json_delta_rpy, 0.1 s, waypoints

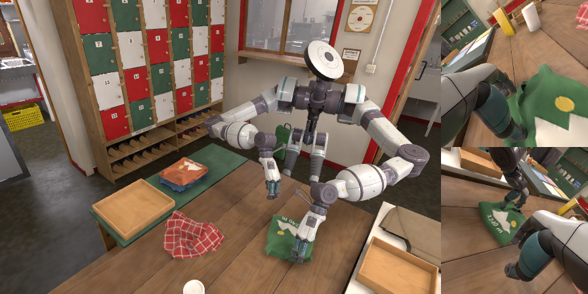R 710 -124 112, 0 -1 -100, 89 46 -1, 48, tips 21 24 153, 30 92 154, 6 91 155. L 920 56 29, 5 -1 -100, -99 14 -6, 86, tips 21 -5 153, 30 -111 155, 6 -112 154. Base. Camera 1667 -10 902, -80 -32 -51, -38 93 2

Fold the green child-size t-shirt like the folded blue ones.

{"right": {"position": {"x": 3.6, "y": 3.8, "z": 0.0}, "rotation": {"roll": 0.0, "pitch": 0.2, "yaw": -0.5}, "grip": 0.39, "thumb": {"thumb_x": 0.0, "thumb_y": 0.3, "thumb_z": 0.0}, "index": {"index_x": 0.0, "index_y": 0.2, "index_z": 0.0}, "middle": {"middle_x": -0.1, "middle_y": 0.4, "middle_z": 0.1}}, "left": {"position": {"x": 0.0, "y": 0.2, "z": 14.2}, "rotation": {"roll": 0.5, "pitch": -0.2, "yaw": -0.8}, "grip": 0.69, "thumb": {"thumb_x": 0.0, "thumb_y": -2.0, "thumb_z": 1.0}, "index": {"index_x": 0.1, "index_y": 0.1, "index_z": -0.1}}}
